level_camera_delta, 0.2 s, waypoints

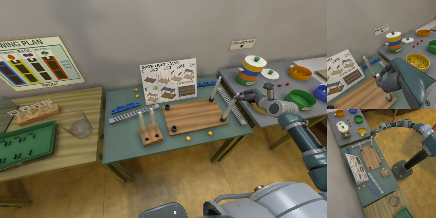R 393 540 502, -60 65 46, 62 1 79, 1, tips 16 36 124, 16 59 125, 7 45 62, -10 43 56, -22 41 51. Base. Head -15 52. Camera 797, 0 79 61, 100 0 0

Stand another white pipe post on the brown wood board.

R499517499499500500499t501512496i501489496m500500500r500499500l501499500
